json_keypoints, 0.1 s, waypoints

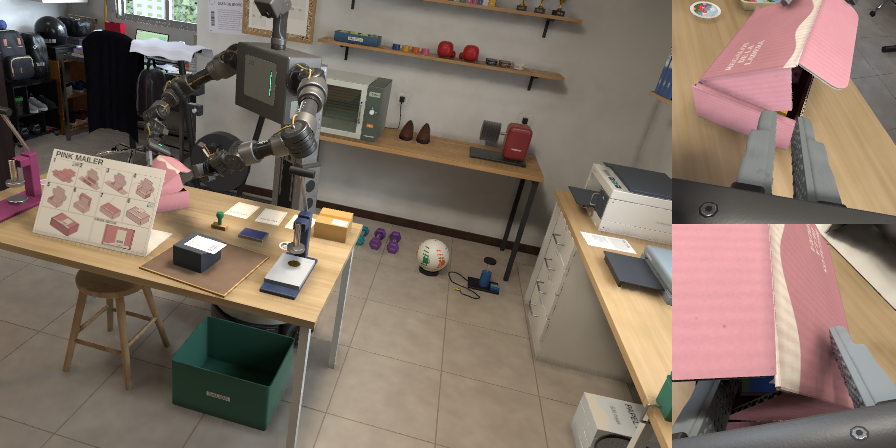R 490 -190 117, 33 76 -55, 86 0 52, 65. L 481 92 187, 8 -88 -48, -99 -10 3, 13. Base. Camera 1415 1768 914, -66 -63 -42, -73 68 13
{"right": {"points": [450.1, -281.4, 182.9, 453.9, -189.8, 94.6, 526.7, -189.9, 138.5]}, "left": {"points": [471.1, 196.6, 244.1, 464.2, 89.9, 187.3, 497.1, 93.3, 186.4]}, "base": [0.0, 0.0, 0.000]}

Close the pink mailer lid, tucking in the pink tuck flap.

{"right": {"points": [449.7, -281.8, 178.6, 454.6, -190.4, 90.1, 526.7, -190.6, 134.4]}, "left": {"points": [472.8, 196.2, 243.4, 465.1, 89.1, 187.2, 498.0, 92.5, 186.0]}}
